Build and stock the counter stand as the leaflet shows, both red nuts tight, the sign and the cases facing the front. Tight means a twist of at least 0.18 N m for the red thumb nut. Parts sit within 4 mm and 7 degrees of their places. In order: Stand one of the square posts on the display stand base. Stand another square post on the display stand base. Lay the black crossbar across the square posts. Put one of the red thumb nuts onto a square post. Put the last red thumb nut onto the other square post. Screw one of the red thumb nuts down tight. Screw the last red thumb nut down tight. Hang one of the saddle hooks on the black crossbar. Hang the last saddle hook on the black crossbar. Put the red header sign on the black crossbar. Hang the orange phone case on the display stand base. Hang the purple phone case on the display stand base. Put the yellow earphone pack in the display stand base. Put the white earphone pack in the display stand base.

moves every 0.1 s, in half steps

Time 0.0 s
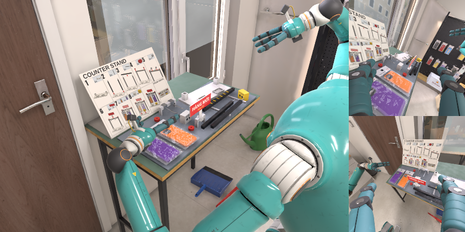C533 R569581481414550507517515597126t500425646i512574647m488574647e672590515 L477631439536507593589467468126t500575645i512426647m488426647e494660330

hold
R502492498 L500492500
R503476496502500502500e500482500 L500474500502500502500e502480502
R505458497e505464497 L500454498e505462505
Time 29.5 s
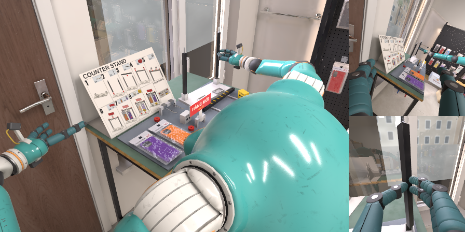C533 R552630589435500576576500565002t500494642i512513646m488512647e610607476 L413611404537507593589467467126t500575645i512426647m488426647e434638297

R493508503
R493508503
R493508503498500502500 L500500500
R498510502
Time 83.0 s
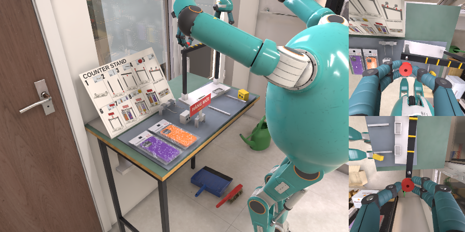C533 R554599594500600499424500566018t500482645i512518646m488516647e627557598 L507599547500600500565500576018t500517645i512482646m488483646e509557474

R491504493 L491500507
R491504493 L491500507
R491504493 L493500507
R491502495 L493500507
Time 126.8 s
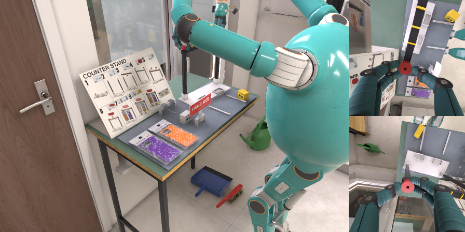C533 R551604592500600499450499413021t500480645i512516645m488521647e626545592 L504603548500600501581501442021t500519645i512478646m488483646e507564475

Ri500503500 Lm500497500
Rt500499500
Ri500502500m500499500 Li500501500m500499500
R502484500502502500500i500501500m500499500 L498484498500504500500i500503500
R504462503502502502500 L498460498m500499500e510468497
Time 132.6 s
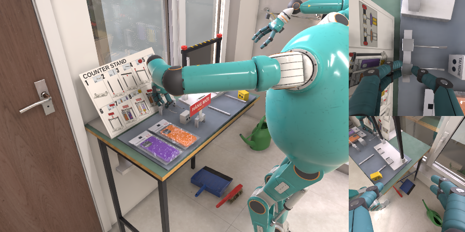C533 R606619601433574496494500600100t500441646i512558647m488558647e715573577 L478665523509598520575507434017t500517644i512483646m488483646e496595441

hold
L500482500
L502458500
L510434499500502500500
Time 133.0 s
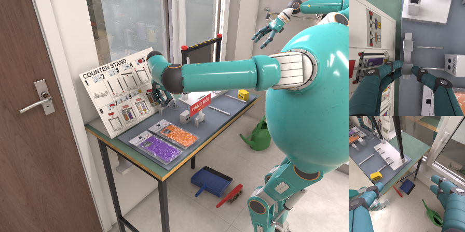C533 R606619601433574496494500600100t500441646i512558647m488558647e715573577 L478659523509598520575507434017t500518645i512483647m488483647e495592441

L522426499500504498500
L535418499499506496500
L546412501499510494500
L552408502499512492500
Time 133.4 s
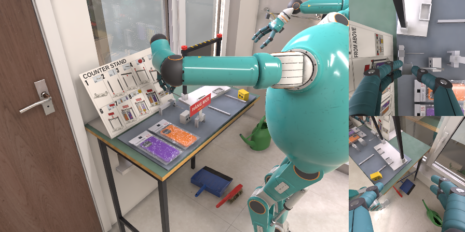C533 R606619601433574496494500600100t500441646i512558647m488558647e715573577 L487641523513597519571504430017t500518645i512483647m488483647e495585438

L552408502499512492500
L552408504499510494500
L552410506499508494500e504456513
L553412514499508494500e505456519
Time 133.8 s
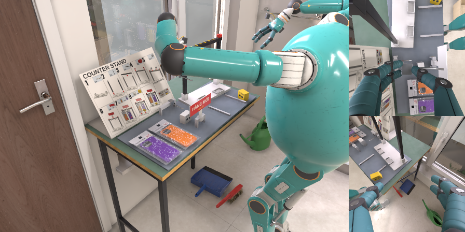C533 R606619601433574496494500600100t500441646i512558647m488558647e715573577 L497623523518597518567501426017t500518645i512483647m488483647e496576439

L551412522501506496500
L552418532
L550420544502500498500
L548428560504496501500
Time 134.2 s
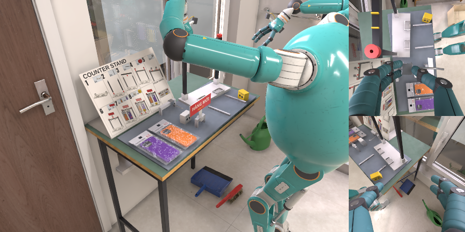C533 R606619601433574496494500600100t500441646i512558647m488558647e715573577 L509603532520596519565501424017t500518645i512483647m488483647e497568447

L544438573504494503500
L536454586499494504500
L527472593493496503500
L515496589491498505500
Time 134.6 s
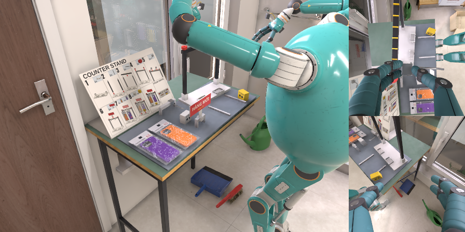C533 R606619601433574496494500600100t500441646i512558647m488558647e715573577 L516594550517597517568501427017t500518645i512483647m488483647e504562467

L507514578493500505500
L497524550495502503500
L489528523
L489518506
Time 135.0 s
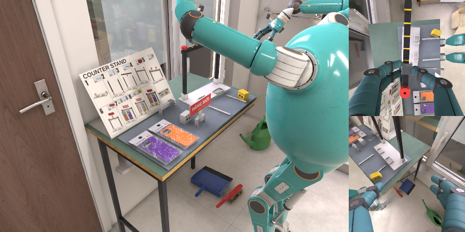C533 R606620601433574496494500600100t500441646i512558647m488558647e715573577 L516599560515598513567499426017t500518645i512483647m488483647e511562480

L496508501
hold
hold
hold
L498502500501500496500
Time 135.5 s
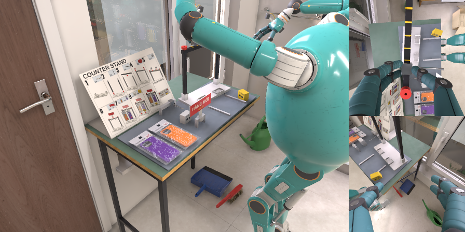C533 R606619601433574496494500600100t500441646i512558647m488558647e715573577 L516600560515598514567500426017t500518645i512483647m488483647e510563480

L498506500499500490500
L498508500
L500510500500502498500
L502510500
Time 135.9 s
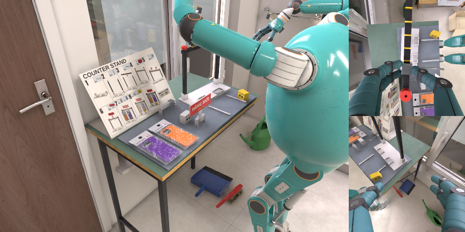C533 R606619601433574496494500600100t500441646i512558647m488558647e715573577 L515601560520597514567497426017t500518645i512483647m488483647e510565480

L500510500
L500510500
L500510500
L500510500
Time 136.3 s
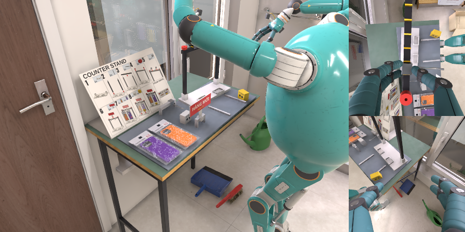C533 R606619601433574496494500600100t500441646i512558647m488558647e715573577 L515604560520597514567497426017t500518645i512483647m488483647e510566480

L498510500
L498510500
L500510500
L500510500
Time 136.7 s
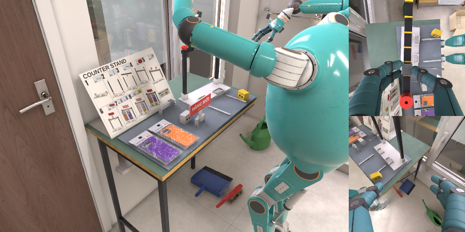C533 R606619601433574496494500600100t500441646i512558647m488558647e715573577 L515606560520597514567497426017t500518645i512483647m488483647e509567479

L500510500
hold
L500500500
hold
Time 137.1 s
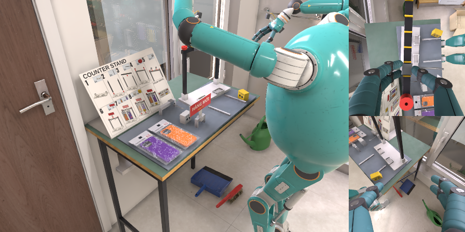C533 R606620601433574496494500600100t500441646i512558647m488558647e715573577 L515606560519597514567497426017t500518645i512483647m488483646e509567479

hold
hold
hold
hold
Lt500494498i500505498m500505498
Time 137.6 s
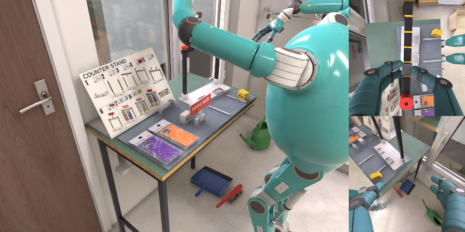C533 R606619601433574496494500600100t500441646i512558647m488558647e715573577 L515606560519597514567497426017t500518645i512483647m488483646e509567479

Lt500499500i500501500m500501500
Lt500501500i500499500m500499500
Lt500503500i500497500m500497500
Lt500504500i500496500m500496500
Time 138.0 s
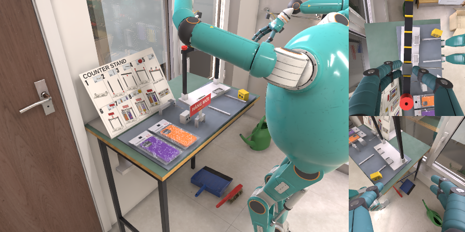C533 R606619601433574496494500600100t500441646i512558647m488558647e715573577 L515606560520597514567497426021t500520645i512482647m488482647e509567479

Lt500504500i500496500m500496500
Li500496500m500496500
hold
Lt500501500
hold
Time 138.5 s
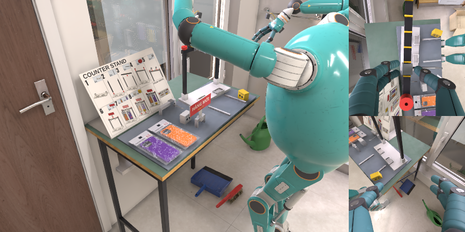C533 R606619601433574496494500600100t500441646i512558647m488558647e715573577 L515606560520597514567497426030t500524645i512477647m488477647e509567479

L498490498
L495468493
L493450477t500502500i500499500m500499500
L499446449504498501500
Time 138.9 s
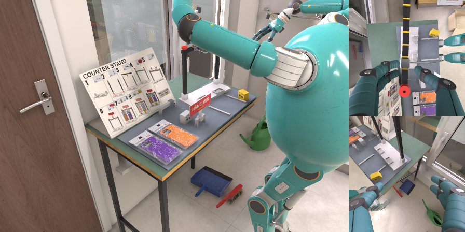C533 R606619602433574496494500600100t500441646i512558647m488558647e715573577 L514599556519597514567497426031t500525645i512476647m488477647e509564478

L503456424506496501500t500501500m500499500
L504476406508494501500m500499500
L500506403508496503500
L494542414508498503500
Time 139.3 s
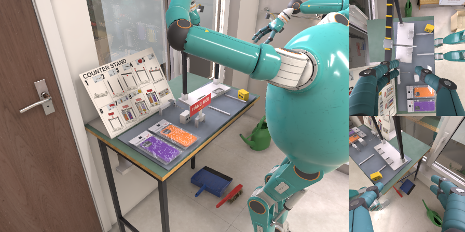C533 R606619601433574496494500600100t500441646i512558647m488558647e715573577 L514596537516596521569504428033t500526645i512476647m488476647e500563457

L486570431506498501500
L477586448504496501500
L469592463504496501500
L461594476502496502500e494536459
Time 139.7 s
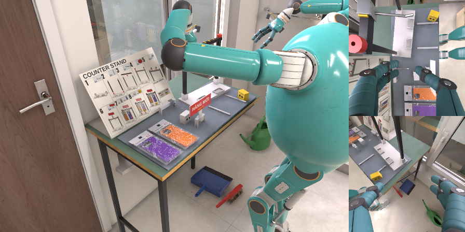C533 R606619601433574496494500600100t500441646i512558647m488558647e715574577 L510612527515596525571507430033t500526645i512476647m488476647e496572440

L455594489e495534477
L449590501498496502500
L445592506495494503500
L442586512495494503500
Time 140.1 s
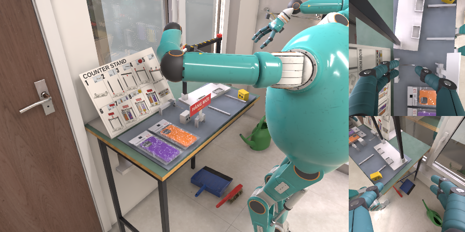C533 R606619601433574496494500600100t500441646i512558647m488558647e715574577 L497635527512597523573507432033t500526645i512476647m488476647e495580438

L443584514495494503500
L447578515495496503500
L456564510495496503500
L469546508
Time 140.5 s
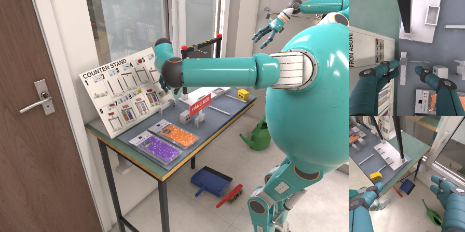C533 R606620601433574496494500600100t500441646i512558647m488558647e715574577 L487651529510597520575506435033t500526645i512476647m488475647e495589443

L483526506500498502500
L492512501
hold
L500500500
hold
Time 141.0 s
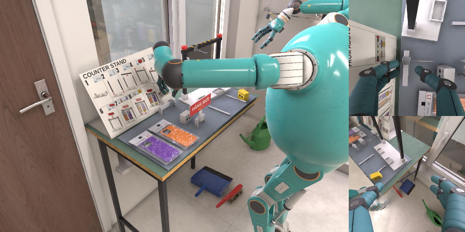C533 R606619601433574496494500600100t500441646i512558647m488558647e715574577 L485653530509598520576506435033t500526645i512476647m488475647e495590445

L502510502
L503530507
L503546510498498500500
L503546510
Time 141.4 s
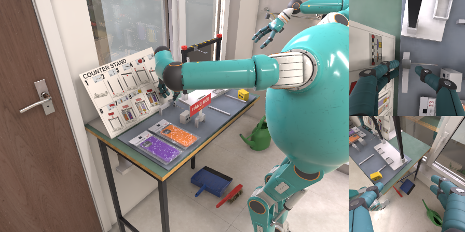C533 R606620601433574496494500600100t500441646i512558647m488558647e715574577 L486660531509598519576506435033t500526645i512476647m488475647e496593447

L503538508
L503532507
L501522504
hold
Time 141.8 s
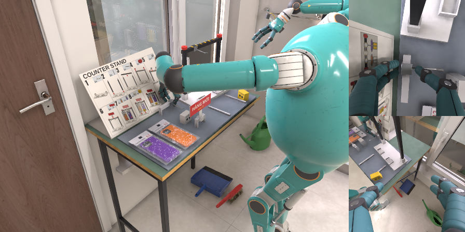C533 R606619601433574496494500600100t500441646i512558647m488558647e715574577 L486665532509598519576506435033t500526645i512476647m488475647e497597449

hold
L500506500
Lt500494501i500508500m500508500
Lt500489501i500513500m500512500
Lm500512500
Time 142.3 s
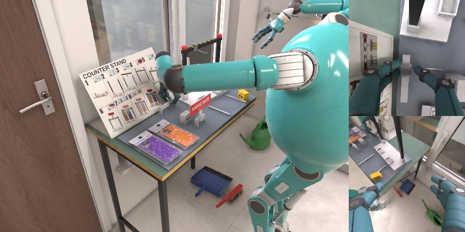C533 R606619601433574496494500600100t500441646i512558647m488558647e715573577 L486665532509598519576505435023t500521646i512482648m488481647e497597449

Lt500493499i500502499m500501499
Lt500498498i500503498m500503498
Lt500494496i500507496m500506496
Lt500491495i500510495m500510496
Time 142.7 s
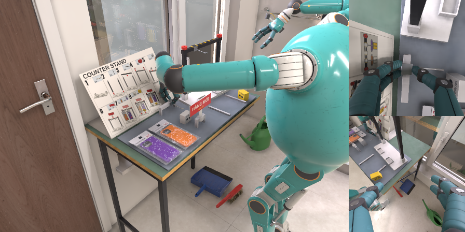C533 R606620601433574496494500600100t500441646i512558647m488558647e715574577 L486665532509598519576506435019t500518644i512483647m488482646e497597449

Li500510496
Lt500490497i500510497m500510497
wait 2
L502482500
L502458498
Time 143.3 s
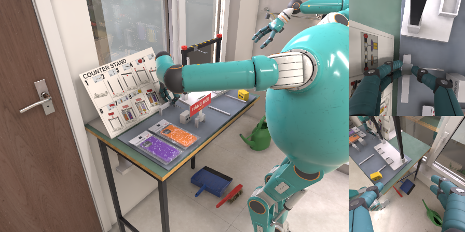C533 R606620601433574496494500600100t500441646i512558647m488558647e715574577 L486665532509598519576506435017t500518644i512483646m488483646e496596449

L507436495500502500500
L516428488
L525416481498504498500
L532410474497504495500e498448475
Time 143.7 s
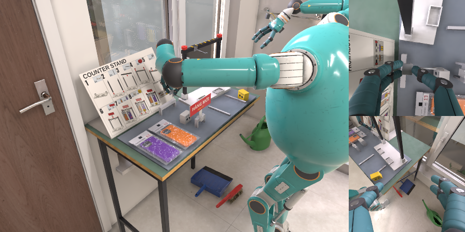C533 R606619601433574496494500600100t500441646i512558647m488558647e715574577 L489649530510598519575505434017t500518645i512484646m488484646e495589445

L536408473499504496500
L540408476499506496500
L545408484497506495500
L548408493496504497500
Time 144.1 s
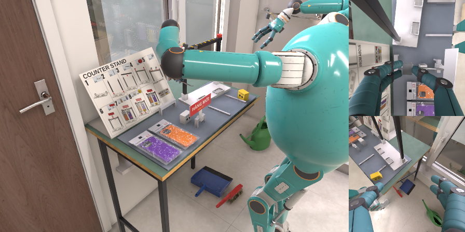C533 R606619601433574496494500600100t500441646i512558647m488558647e715573577 L498628525513598517573503432017t500518645i512484646m488484646e495578440

L552414506
L556418520498504498500
L560426535
L560434549498502500500
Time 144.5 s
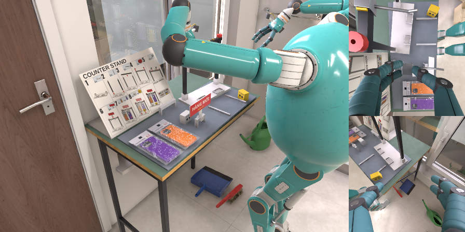C533 R606619601433574496494500600100t500441646i512558647m488558647e715573577 L510610529514598516571501430017t500518645i512484646m488484646e497570447

L560444563e519464576
L558454575500502500500e526466583
L555466581500502500500
L552470586500502500500
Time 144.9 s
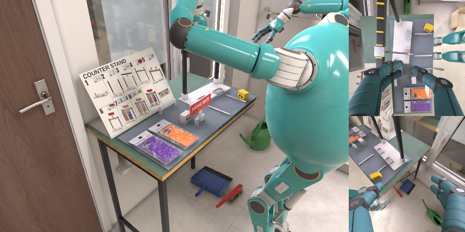C533 R606620601433574496494500600100t500441646i512558647m488558647e715574577 L521600542514598515570501429017t500518645i512484646m488484646e503563464

L548480590500502500500
L547484592500502500500
L545486593500502500500
L543488593500502500500
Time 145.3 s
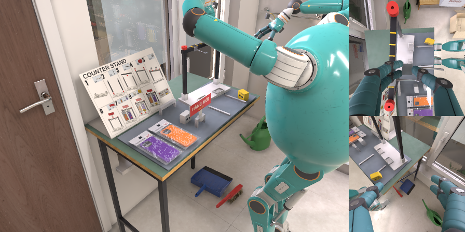C533 R606619601433574496494500600100t500441646i512558647m488558647e715574577 L533596564515598513569499428017t500518645i512484646m488484646e515560485

L536498584502502500500
L524510572502502500500
L505520547
L495526523
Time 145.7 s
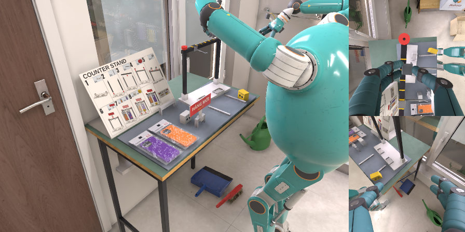C533 R606620601433574496494500600100t500441646i512558647m488558647e715574577 L539597578515598513568499427017t500518645i512484646m488484646e529560499

L491518507
hold
hold
hold
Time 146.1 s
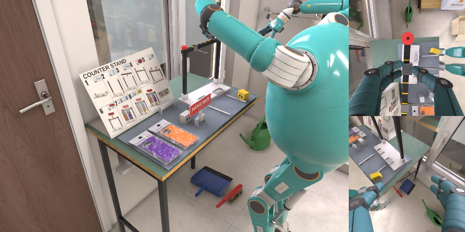C533 R606619601433574496494500600100t500441646i512558647m488558647e715574577 L538600580515598514568500427017t500518645i512484646m488484646e529562500

hold
L498504502499500494500
L498506502497500490500
L498510502
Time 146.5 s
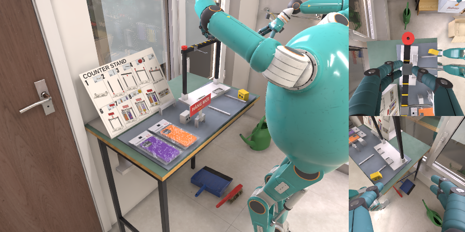C533 R606619601433574496494500600100t500441646i512558647m488558647e715574577 L538600580519597513568496427017t500518645i512484646m488484646e530563500

L500510502
L500510500
L500510500
L500510500
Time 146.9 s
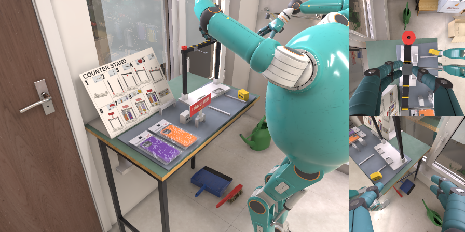C533 R606619601433574496494500600100t500441646i512558647m488558647e715574577 L537603580519597513568496427017t500518645i512484646m488484646e529564500

L500510500
L500510500
L500510500
L500510500
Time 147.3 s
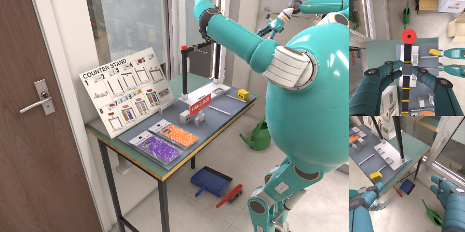C533 R606619601433574496494500600100t500441646i512558647m488558647e715574577 L538605580519597513568496427017t500518645i512484646m488484646e528565500

L500510500
L500510500
L500508500
L500500500
hold
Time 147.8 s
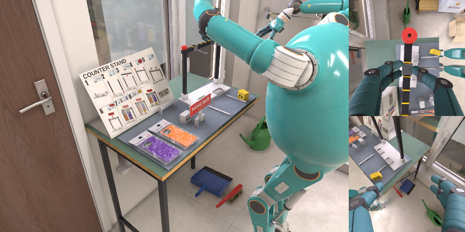C533 R606619601433574496494500600100t500441646i512558647m488558647e715573577 L538606580519597513568496427017t500518645i512484646m488484646e528566500

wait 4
Li500508497m500508497
Lt500495498i500504499m500504499
Lt500501500i500499500m500499500
Lt500502500i500498500m500498500
Lt500503500i500497500m500497500
Lt500504500i500496500m500496500
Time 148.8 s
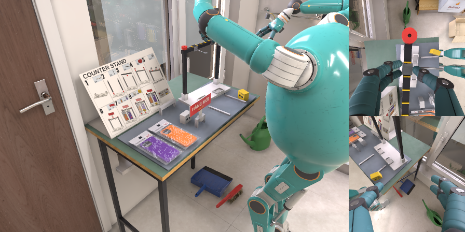C533 R606619601433574496494500600100t500441646i512558647m488558647e715574577 L538606580519597513568496427022t500521645i512482647m488482646e528566500

hold
Lt500501500i500496500m500497500
Lt500501500m500497500
L496486497
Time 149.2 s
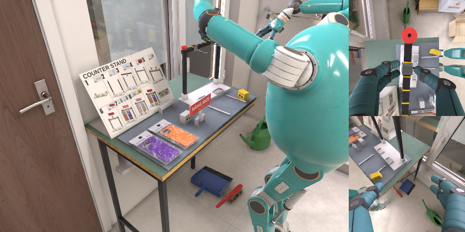C533 R606619601433574496494500600100t500441646i512558647m488558647e715574577 L538606580519597513568496427028t500523645i512478647m488478646e528566500

L491464493t500501501i500501500m500500501
L485456476505500497500t500500501m500501500
L481466449511500494500t500496499i500504499m500504499
L474478426517498492500t500496500i500503500m500504500
